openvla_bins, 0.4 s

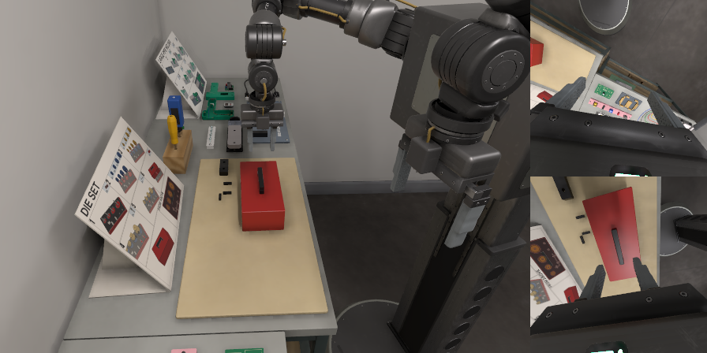R -10 -85 1028, -2 81 59, 100 -3 8, 50. L 223 44 513, -2 81 59, 32 56 -76, 110. Base. Camera 755, 2 -81 -59

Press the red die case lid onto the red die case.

done
